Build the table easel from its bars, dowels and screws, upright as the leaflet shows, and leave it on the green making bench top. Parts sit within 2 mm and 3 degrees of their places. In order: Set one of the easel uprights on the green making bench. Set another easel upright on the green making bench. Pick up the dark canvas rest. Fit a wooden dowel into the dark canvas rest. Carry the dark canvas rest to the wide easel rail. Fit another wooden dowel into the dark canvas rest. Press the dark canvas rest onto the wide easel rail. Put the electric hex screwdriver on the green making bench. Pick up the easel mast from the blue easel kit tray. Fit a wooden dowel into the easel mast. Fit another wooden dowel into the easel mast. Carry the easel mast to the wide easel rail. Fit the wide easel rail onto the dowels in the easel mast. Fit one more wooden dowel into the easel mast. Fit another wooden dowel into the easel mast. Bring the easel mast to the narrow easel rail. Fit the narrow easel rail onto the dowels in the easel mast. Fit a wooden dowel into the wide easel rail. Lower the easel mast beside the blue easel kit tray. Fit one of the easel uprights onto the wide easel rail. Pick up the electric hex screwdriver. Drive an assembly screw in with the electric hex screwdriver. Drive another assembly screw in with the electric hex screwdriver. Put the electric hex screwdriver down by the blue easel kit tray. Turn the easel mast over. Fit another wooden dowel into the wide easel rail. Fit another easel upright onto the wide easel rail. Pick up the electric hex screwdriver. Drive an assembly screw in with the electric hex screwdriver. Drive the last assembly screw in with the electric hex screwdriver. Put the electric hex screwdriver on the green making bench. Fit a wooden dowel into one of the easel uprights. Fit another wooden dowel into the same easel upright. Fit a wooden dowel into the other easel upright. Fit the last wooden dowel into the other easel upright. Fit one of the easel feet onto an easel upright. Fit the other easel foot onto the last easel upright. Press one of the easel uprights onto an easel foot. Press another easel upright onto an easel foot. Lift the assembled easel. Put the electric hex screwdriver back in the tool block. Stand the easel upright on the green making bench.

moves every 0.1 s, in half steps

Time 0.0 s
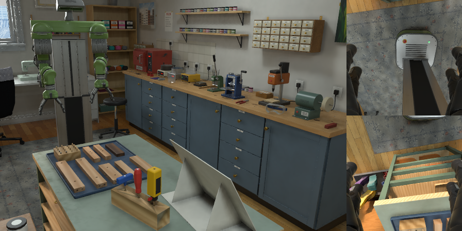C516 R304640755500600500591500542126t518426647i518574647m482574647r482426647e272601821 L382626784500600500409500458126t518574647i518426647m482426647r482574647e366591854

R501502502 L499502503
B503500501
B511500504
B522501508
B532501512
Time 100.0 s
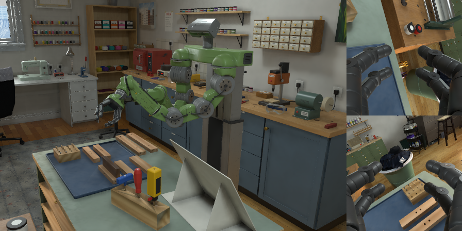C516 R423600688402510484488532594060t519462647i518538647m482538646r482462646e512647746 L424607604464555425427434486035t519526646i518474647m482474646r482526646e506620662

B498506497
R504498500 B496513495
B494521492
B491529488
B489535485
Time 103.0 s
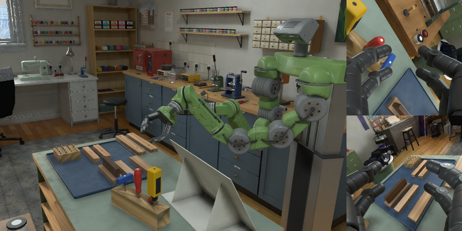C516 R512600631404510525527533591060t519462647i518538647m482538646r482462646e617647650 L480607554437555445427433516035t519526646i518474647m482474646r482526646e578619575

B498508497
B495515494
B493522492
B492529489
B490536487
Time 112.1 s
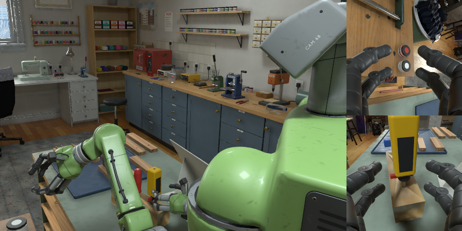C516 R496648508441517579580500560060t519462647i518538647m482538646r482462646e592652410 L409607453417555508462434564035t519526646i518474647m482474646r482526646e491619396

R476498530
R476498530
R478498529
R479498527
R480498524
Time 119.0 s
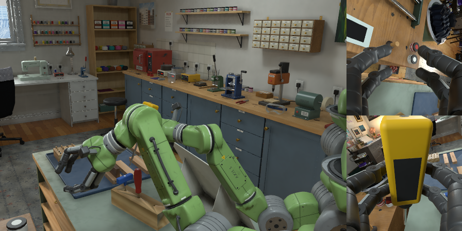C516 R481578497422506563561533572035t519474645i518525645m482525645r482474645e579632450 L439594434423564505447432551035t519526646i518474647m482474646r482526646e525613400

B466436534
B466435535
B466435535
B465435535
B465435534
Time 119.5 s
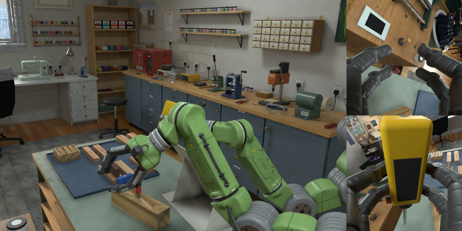C516 R500578503415506552551533579035t519474645i518525645m482525645r482474645e603632469 L467594435423564495441432544035t519526646i518474647m482474646r482526646e555613411

B467437533
B468439533
L500500500 B469441532
B471445530
B473448527
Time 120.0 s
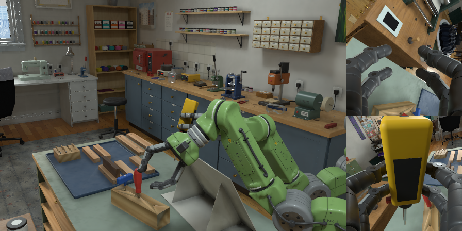C516 R516578510409506542541534585035t519474645i518525645m482525645r482474645e622632489 L491594439424564486436432537035t519526646i518474647m482474646r482526646e582613426

B474452525
B476457523
B479462521
B482467518
B485473515
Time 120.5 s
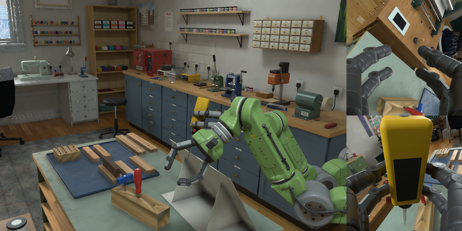C516 R527578516406506534534534588035t519474645i518525645m482525645r482474645e635632504 L507594444425564480434432531035t519526646i518474647m482474646r482526646e600613438

B489479511
B492485508
B495491505
R502496495500502500500
B501496502
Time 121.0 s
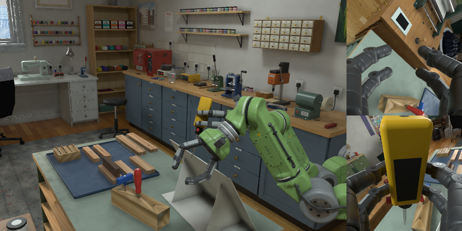C516 R529578518406506533533534588035t519474645i518525645m482525645r482474645e638632509 L511594445426564479433432530035t519526646i518474647m482474646r482526646e605613442

B502491504
B503483508
B504477511
B505471514
B507465516
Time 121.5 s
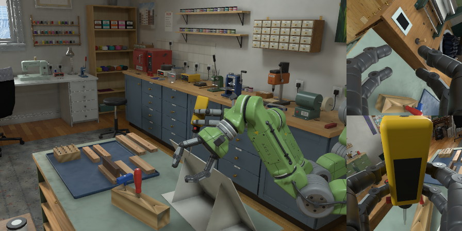C516 R526578523405506530530534589035t519474645i518525645m482525645r482474645e636631517 L511594449427564476432432527035t519526646i518474647m482474646r482526646e605613449

B508460519
Rt499547470i500441454m500441455r500559450 B509455521
B510450523
B511446525
R502498505 B511443528
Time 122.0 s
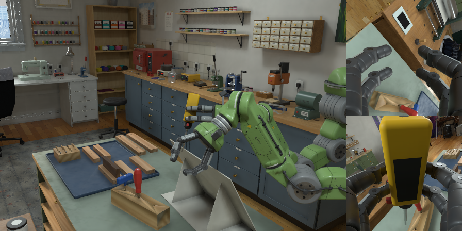C516 R519578534403506522522533592035t518474645i518525645m482526645r482475645e629631537 L510594459429564470430432521035t519526646i518474647m482474646r482526646e604613467

B512439529
B513436530
B514434531
B514433532
B514432533
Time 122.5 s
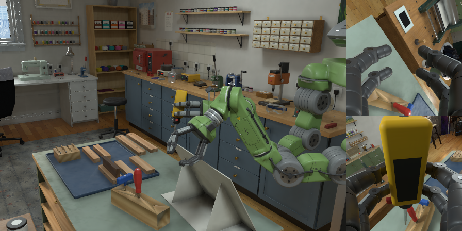C516 R507578549401506510512534593035t518474645i518525645m482526645r482475645e617631563 L507594473433564462428432513035t519526646i518474647m482474646r482526646e600613491

B514431533
B515431533
B514432532
B514433531
B513435530
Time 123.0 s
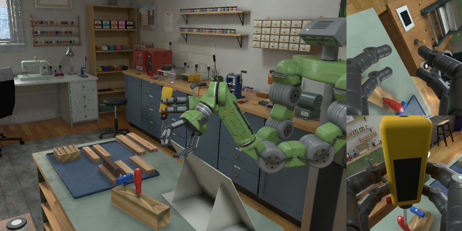C516 R494578563400506498500534594035t518474645i518525645m482526645r482475645e601631590 L503594488438564454427432505035t519526646i518474647m482474646r482526646e593613516

B513438529
B512441528
B511445527
B510449525
B509454522
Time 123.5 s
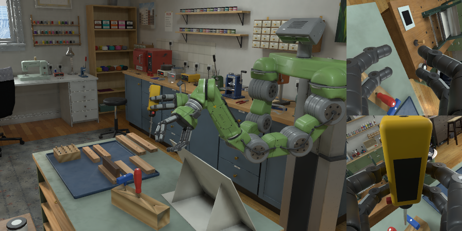C516 R482578573401506488491534594035t518474645i518525645m482526645r482475645e585631611 L498594499443564448427432497035t519526646i518474647m482474646r482526646e585613537

B508458519
B507463517
B506469515
B505475512
B504481509
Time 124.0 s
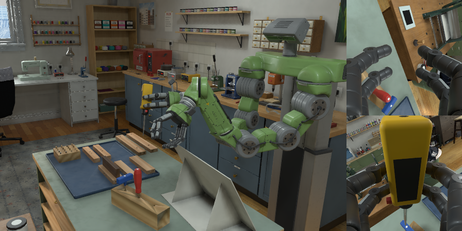C516 R474578578402506483486534593035t518474645i518525645m482526645r482475645e575631623 L494594505446564445427432493035t519526646i518474647m482474646r482526646e578613549

B502488506
B501495503
B500497501
B500493503
B500487506
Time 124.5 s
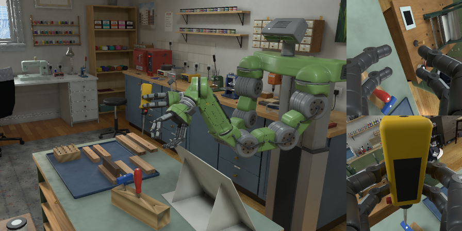C516 R474578577402506481484533593035t518474645i518525645m482526645r482475645e572631626 L495594505447564445427432492035t519526646i518474647m482474646r482526646e577613552

B500480510
B500473512
B500467515
B500462518
B500457521
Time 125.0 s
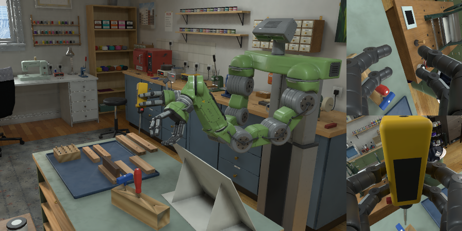C516 R468578584403506476480534592035t518474645i518525645m482526645r482475645e566631636 L494594513450564442427432488035t519526646i518474647m482474646r482526646e574613562

B500452523
B501448525
B501444527
B501440529
B501437530
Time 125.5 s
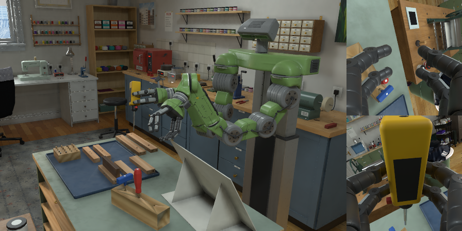C516 R460578593406506467470533589035t518474645i518525645m482526645r482475645e552631654 L492594525456564437429432481035t519526646i518474647m482474646r482526646e567613581

B501434531
B501433532
B501432533
B501431533
B501431533
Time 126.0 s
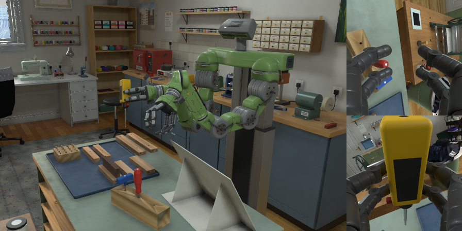C516 R448578604411506456460534585035t518474645i518525645m482526645r482475645e532631675 L488594540464564432432432473035t519526646i518474647m482474646r482526646e556613605

B501432533
B501433532
B501434531
B501437530
B501441529
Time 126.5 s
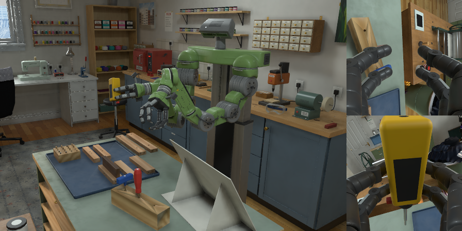C516 R434578613416506445450534580035t518474645i518525645m482526645r482475645e510631693 L481594554472564428435432465035t519526646i518474647m482474646r482526646e542613626

B501444527
B500448525
B500453523
B500458520
B500463517
